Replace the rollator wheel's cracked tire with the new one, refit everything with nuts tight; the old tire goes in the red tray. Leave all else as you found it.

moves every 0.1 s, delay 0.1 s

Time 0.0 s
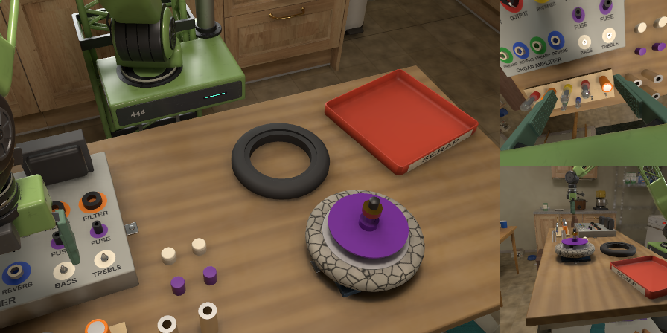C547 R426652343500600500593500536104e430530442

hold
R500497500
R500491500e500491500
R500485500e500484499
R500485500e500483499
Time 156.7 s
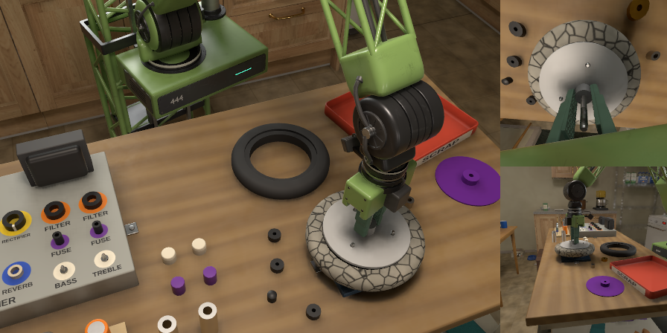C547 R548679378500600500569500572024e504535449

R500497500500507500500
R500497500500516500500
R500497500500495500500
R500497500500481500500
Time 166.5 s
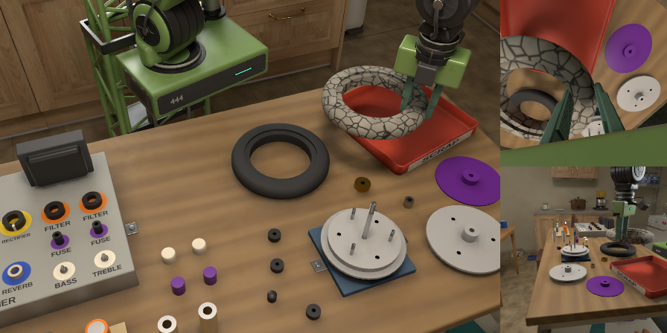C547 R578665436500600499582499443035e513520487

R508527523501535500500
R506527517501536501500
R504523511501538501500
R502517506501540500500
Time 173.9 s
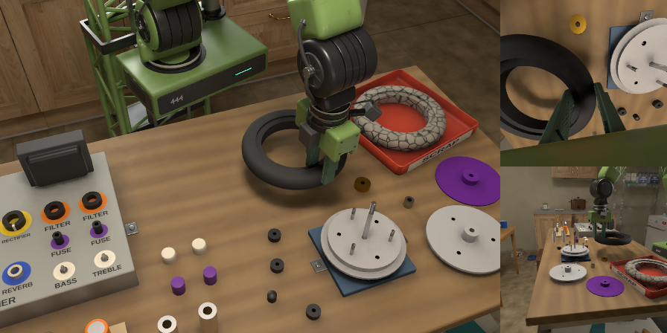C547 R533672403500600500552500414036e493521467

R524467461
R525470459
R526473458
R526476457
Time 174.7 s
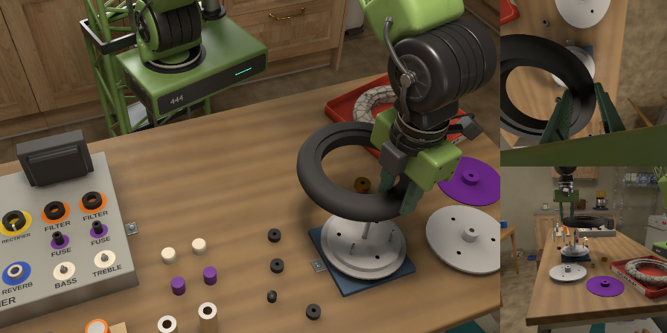C547 R555653366500600500552500414036e502532451

R512537480
R504547494
R500546501
R500540501
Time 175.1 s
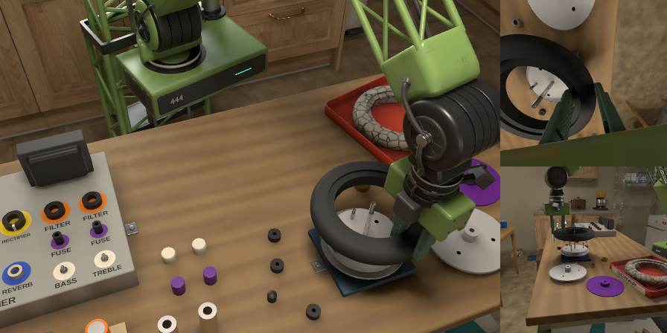C547 R559671361500600499552499414036e508541442

R499528501
R499517501
R499508501
R500504501
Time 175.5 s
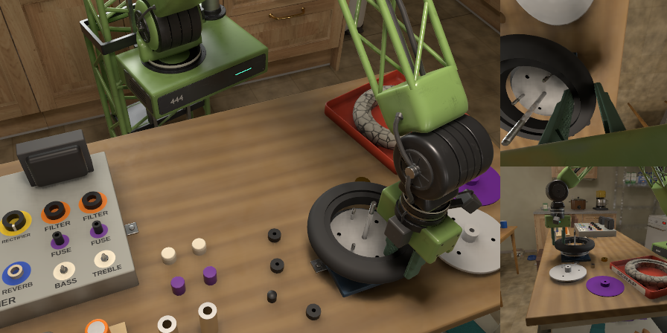C547 R558680361500600499552499414036e510545438

hold
R500500500
hold
hold
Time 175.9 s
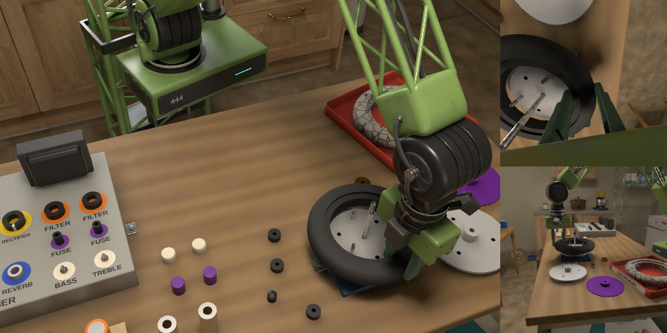C547 R558681361500600499552499414036e511545438

R500500501
hold
R500500500501500501500
R499499500
hold
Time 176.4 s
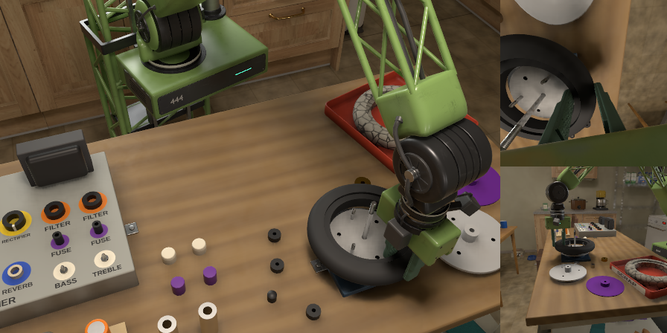C547 R558681361500600500552500414036e511545438

hold
hold
R499502500
R499504500
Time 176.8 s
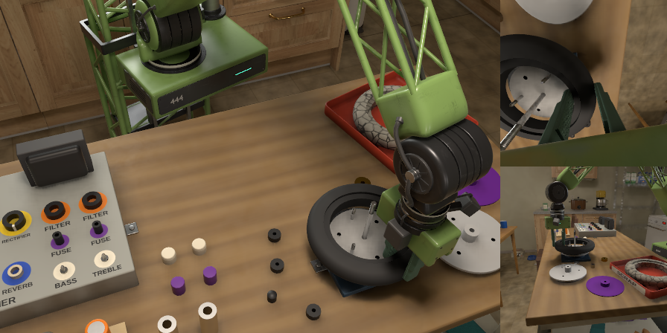C547 R558681361500600500552500414036e511545438

R501504500501499500500
R503503501500497500500
R504501502500495500500
R503500504500495500500
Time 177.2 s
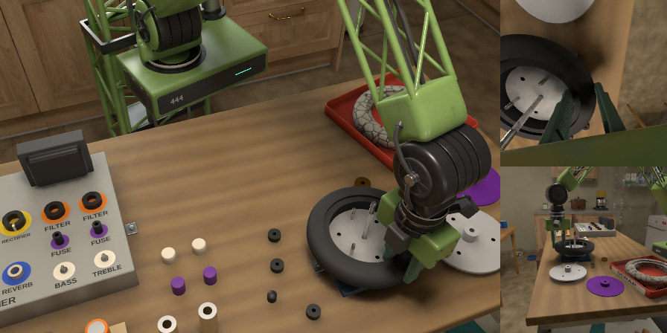C547 R559683361500600500555500417036e512546437

R502500504500495500500
R500500503501496500500
R500500501501496500500
R501500501501495500500
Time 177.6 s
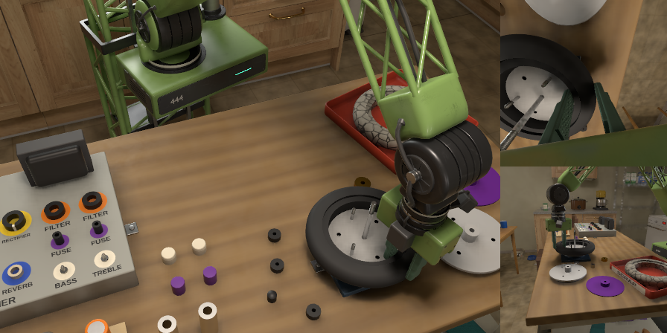C547 R560683362500600500561500420036e512546438

R503500501501495500500
R504500501501496500500
R500501499500501500500
R496501497499507500500
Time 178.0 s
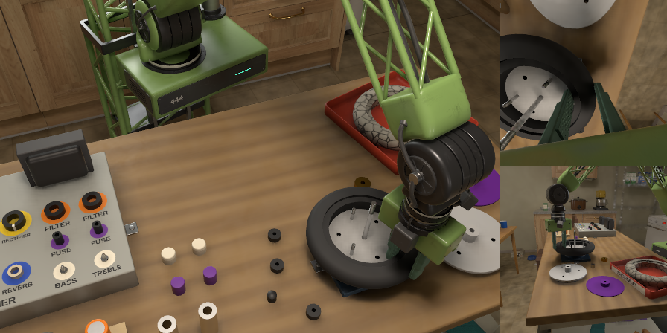C547 R561683363500600500564500423036e512546438

R493502496498511499500
R493504495498512499500
R492504495498513499500
R492505495498513499500
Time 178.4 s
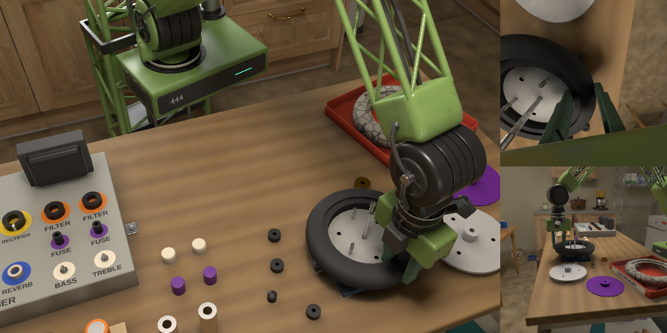C547 R558684361501600499550499413036e511546437

R492505495498513499500
R493505496498512500500
R498505498498504500500
R503503501498496500500
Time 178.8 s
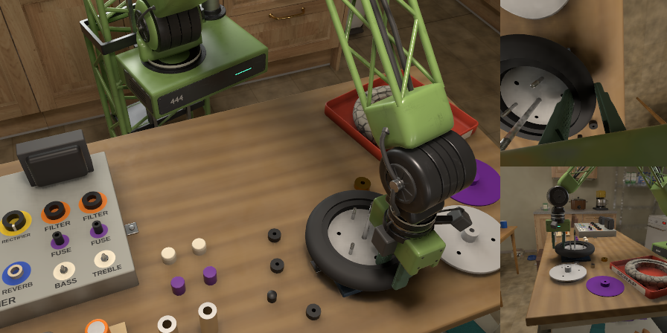C547 R555685360501600498538498408036e510546436

R505501502499493500500
R504500502500493500512
hold
R501499501500498500500
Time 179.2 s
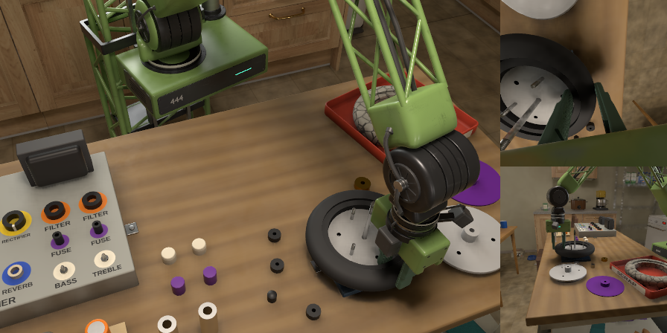C547 R557685360501600499545498411047e510547436

hold
hold
hold
R500495500
R500488500
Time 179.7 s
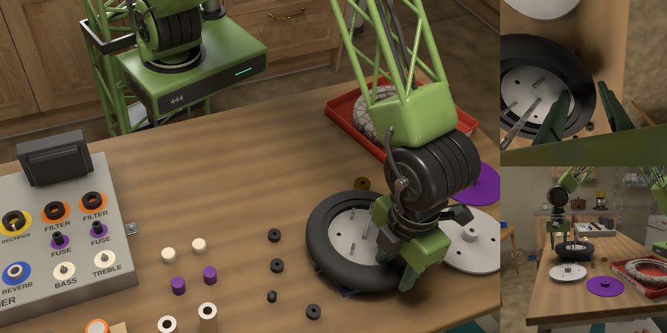C547 R557685360501600499546498411048e510546437

R500479500
R503475501500499500490
R515476509500493501500
R530481517500487501500
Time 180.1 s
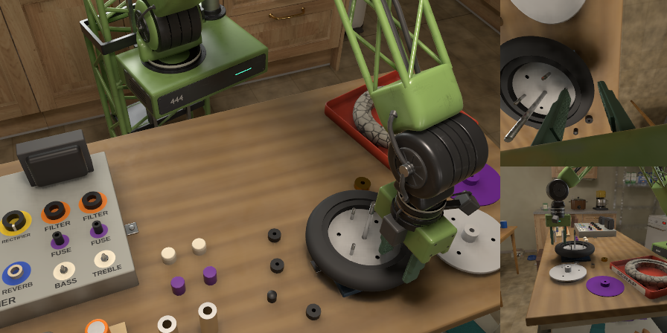C547 R558676361501600499548498412041e509542441

R541491524501480500500
R546499527501476500500
R549506529500474500500
R549510529500474500500
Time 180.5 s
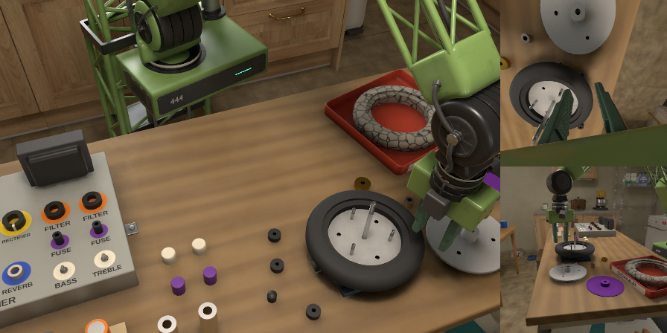C547 R576672372500600499573499431038e520543448

R544514526500474500500
R538516522501474500500
R526516516501473500500
R515515509500475500500
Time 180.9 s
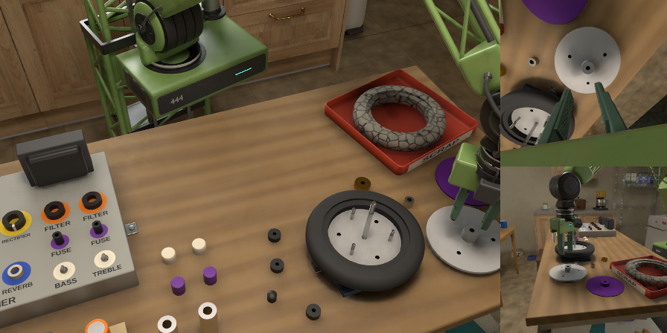C547 R594678382500600500594500465038e531547450

R506510504500481500500
R503506501500487500500
R501503500500493500500
R500501500
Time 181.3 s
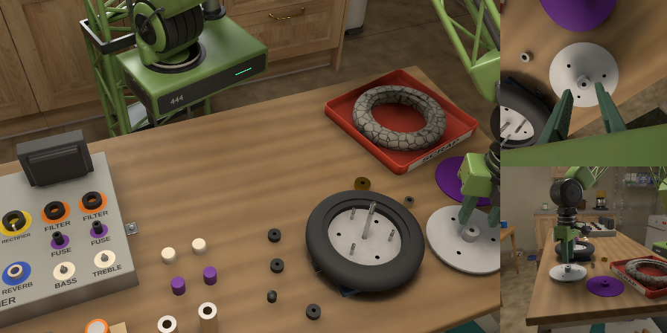C547 R597683384500600500600500491038e533549450

hold
hold
hold
R500506500
R500513500
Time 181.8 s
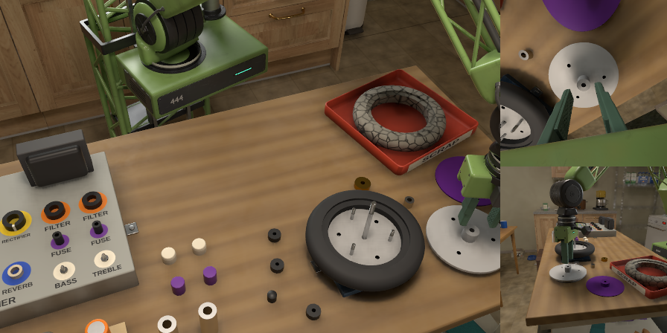C547 R597683384500600500600500491038e533549450

R500518500
R500519500
R500515500
R500510500
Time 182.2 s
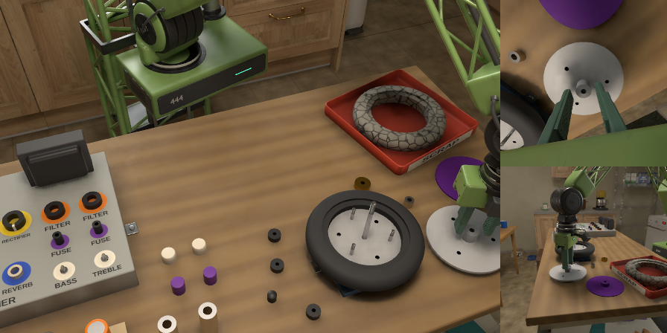C547 R597690384500600500600500491038e536553447

R499505500
R500504500
hold
hold
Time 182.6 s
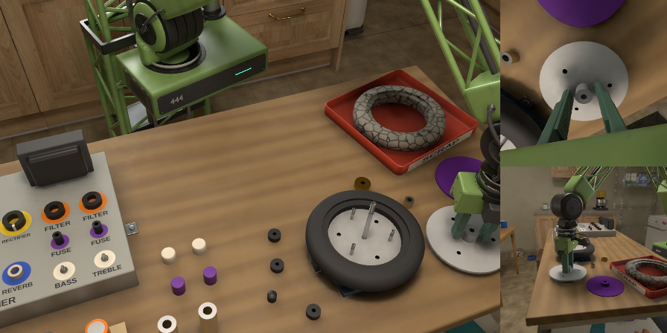C547 R597693384500600500600500491038e536554447

R500499500500500500462
hold
R500500500
hold
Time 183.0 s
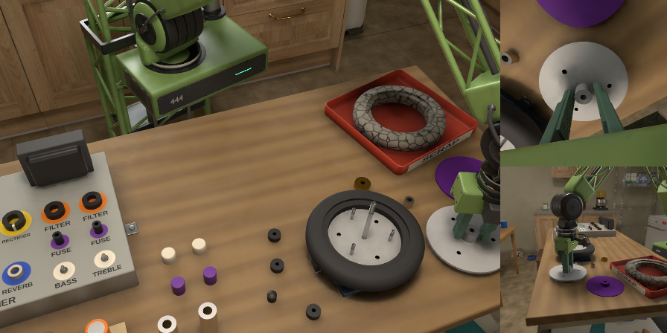C547 R597693384500600500600500491024e536554447

hold
hold
hold
hold
R500496500
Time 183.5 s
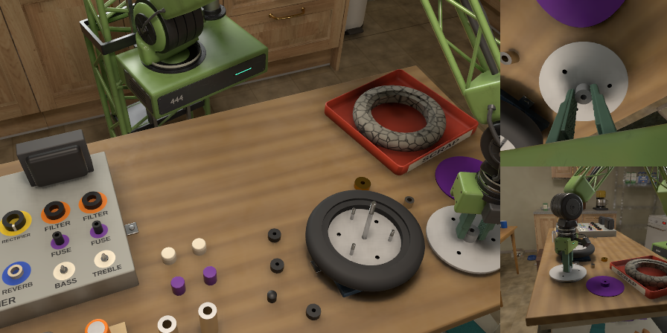C547 R597693384500600500600500491024e536554447

R499489500
R498472500
R495457499
R489448499
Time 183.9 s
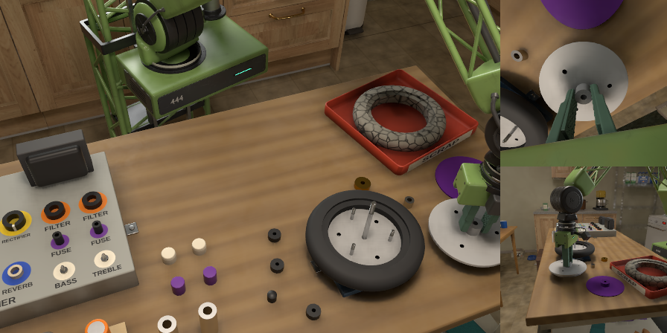C547 R596682384500600500600500491024e532548450

R482448498
R473451497
R466455496
R459462495
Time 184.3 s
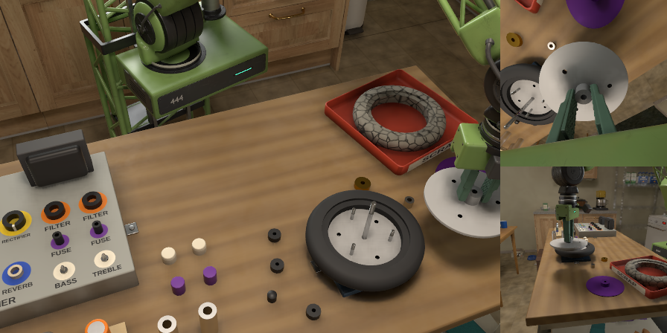C547 R585661383500600500600500491024e520537457

R454469495
R449478495
R447486494
R449496494
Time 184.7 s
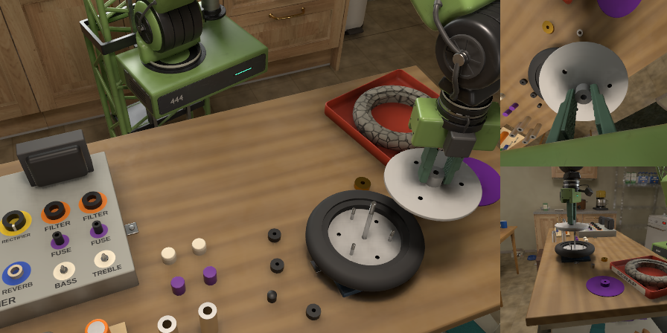C547 R563651380500600500600500491024e505528461

R455503495
R468508496500500500500
R481510498
R492509499
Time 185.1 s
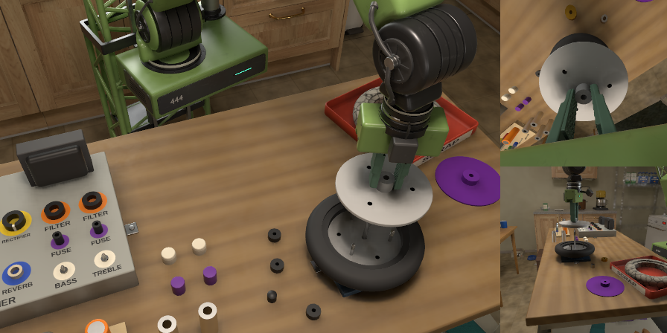C547 R549654378500600500600500491024e497526460

R498506500
hold
hold
R500499500
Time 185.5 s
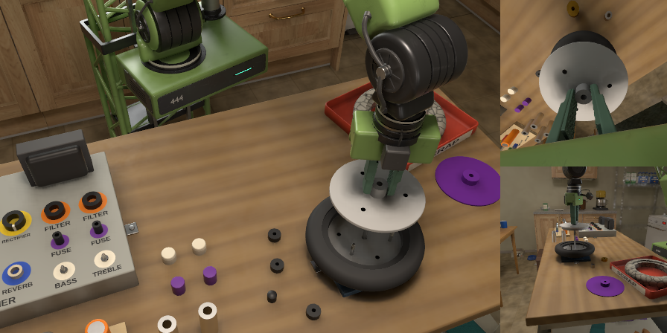C547 R548655378500600500600500491024e498526459

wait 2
R500502500
R500505500
R500507500
R500509500
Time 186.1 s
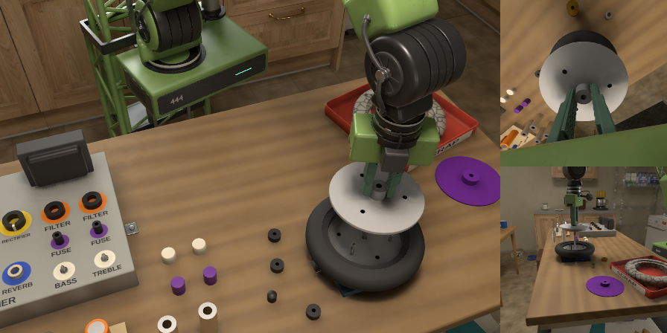C547 R548657378500600500600500491024e498527458

R500512500
R500514501
R500512501
R500509500
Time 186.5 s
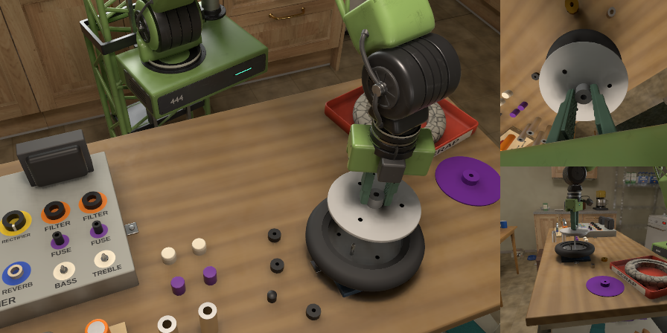C547 R548663379500600500600500491024e500529456

R500506500
R500504500
hold
hold
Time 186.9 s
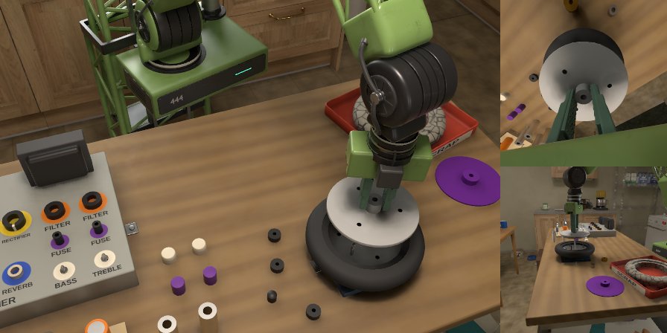C547 R548665378500600500600500491024e500529455

hold
R500504500
R500509500
R500514500
